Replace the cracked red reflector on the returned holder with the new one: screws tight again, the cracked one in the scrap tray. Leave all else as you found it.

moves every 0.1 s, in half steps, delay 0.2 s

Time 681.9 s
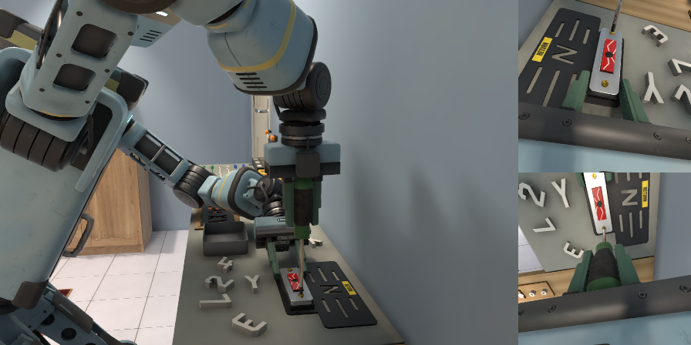C513 R512564412500600500599500515029e467474359 L510599437513550414401501486041e450579537

hold
R500508498502454500500
R498508498500410500500
R498508498500396500500
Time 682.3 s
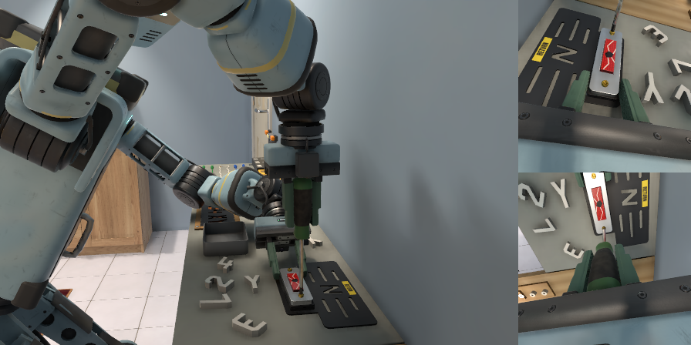C513 R512564412500600499599500515029e468475359 L510599437513550414401501486041e450579537

R498508498500394500500
R498508498500392500500
R498508498498394498500e507530481
R498508498498394498500
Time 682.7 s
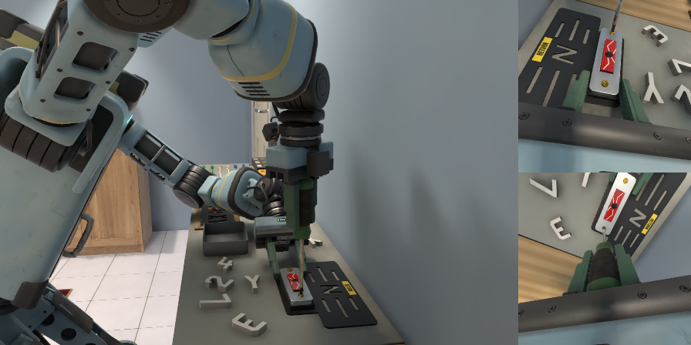C513 R511564412500600500564500577029e468480355 L510599437513550414401501486041e450579537

R499508496500394500500
R499508496500394500500
R499508496500392500500
R499508496498392500500e504526487
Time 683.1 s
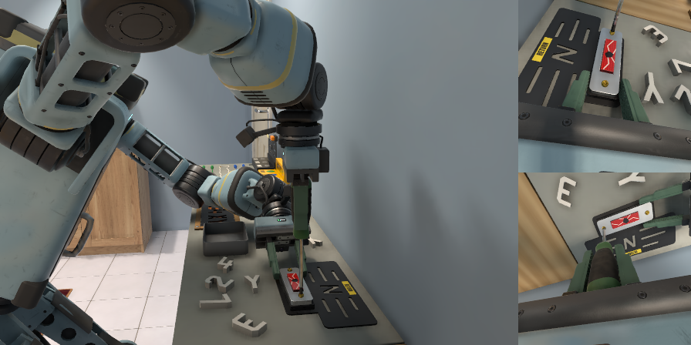C513 R511564412500600500490500600029e469485352 L510599437513550414401501486041e450579537

R499508496500394498500
R501508496500394498500
R501508496498392500500
R501508496498392500500
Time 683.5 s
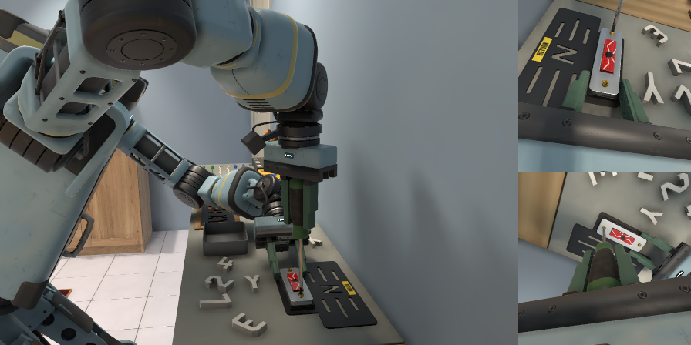C513 R511564411500600500422500563029e469489349 L510599437513550414401501486041e450579537

R501508496498394498500
R502508498498394498500e505520493
R504508497498392500500
R504508497498392500500
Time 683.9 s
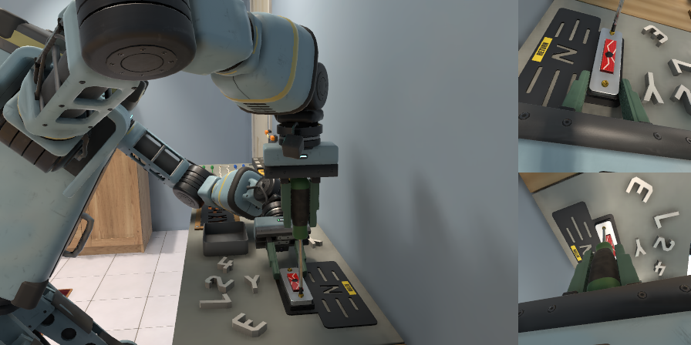C513 R511564411500600500401500488029e469491348 L510599437513550414401501486041e450579537

R504508497500394500500
R504508497500394500500
R502508500498394498500e506518497
R502508502498392498500
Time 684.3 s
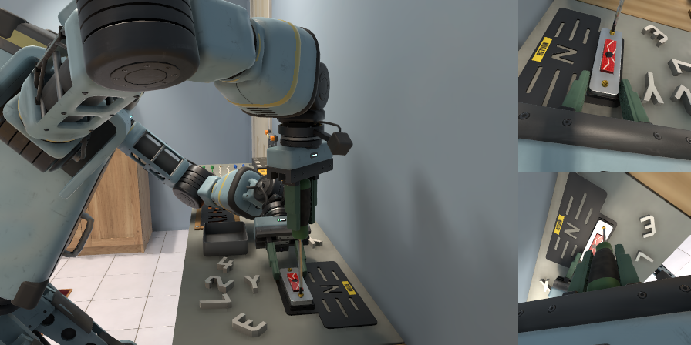C513 R511564411500600500440500420029e470494347 L510599437513550414401501486041e450579537

R502506500500400498500
R502498500500438500500
R500490500500484500500
R500488498500538500500
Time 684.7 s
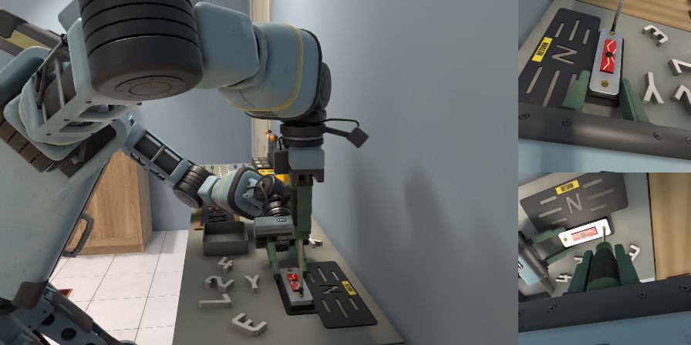C513 R512564411500600500513500401029e471496347 L510599437513550414401501486041e450579537

R498494498500582500500
R498498498500600502500e498494500
R498500498502604502500
R498500498502604500500
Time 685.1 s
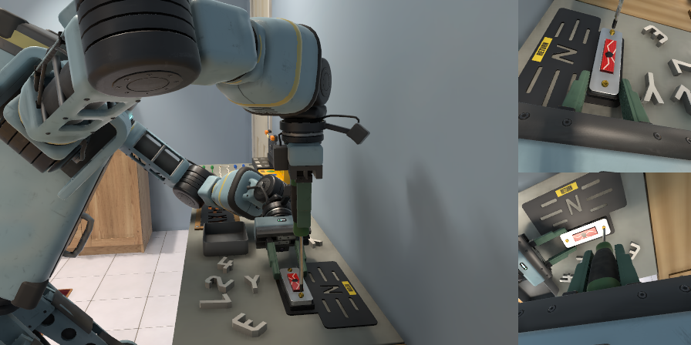C513 R512562411500600500490500401029e470495347 L510599436513550414401501486041e450579537

R498500500500604500500
R498500500500604502500
R498500500502604502500e496490503
R498498502502604500500
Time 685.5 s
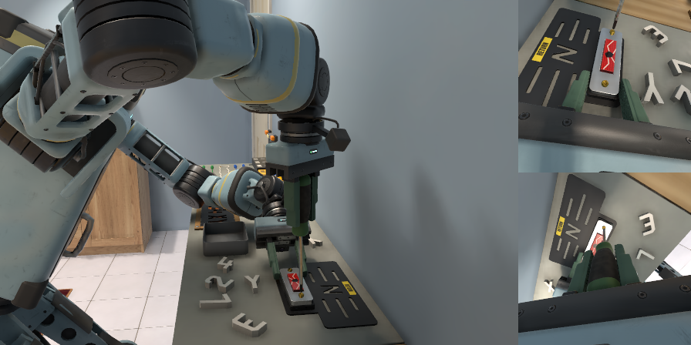C513 R511562411500600500422500437029e470493348 L510599436513550414401501486041e450579537

R498500502500604500500e499490504
R498498502500604500500
R498500502502606502500
R498500502502606502500
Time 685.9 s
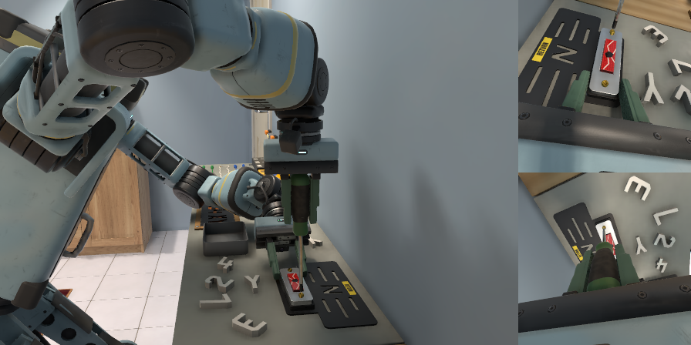C513 R511562411500600500401500512029e469490349 L510599436513550414401501486041e450579537

R500500502500604502500
R501500504500604500500e499486508
R501498504500604500500
R500500502502604500500
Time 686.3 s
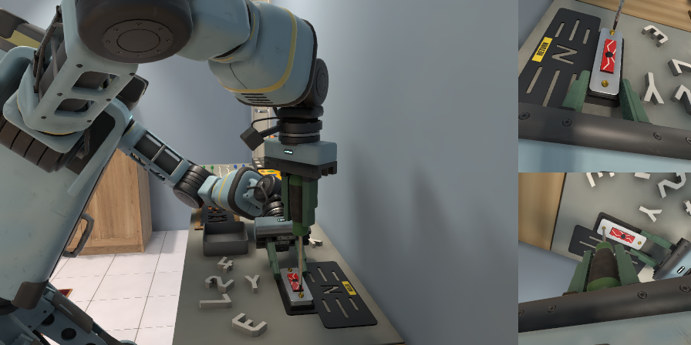C513 R511562411500600500439500580029e469486351 L510599436513550414401501486041e450579537

R502498502502604500500
R502498502502604502500
R502500502500604502500
R502500502500604502500e499478516
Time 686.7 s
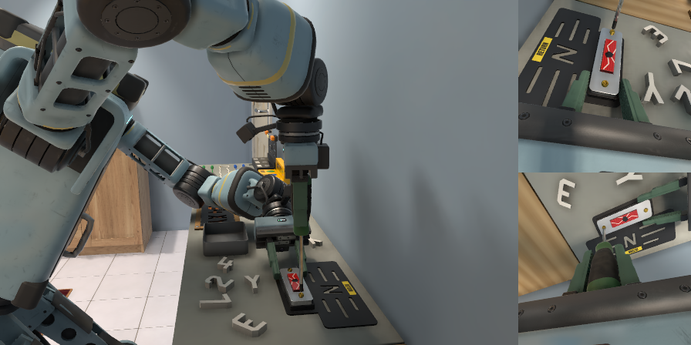C513 R511562412500600500514500599029e468482353 L510599436513550414401501486041e450579537

R502500500500604500500
R502500500502604500500
R502502500502596500500
R502508500500560502500e502494510
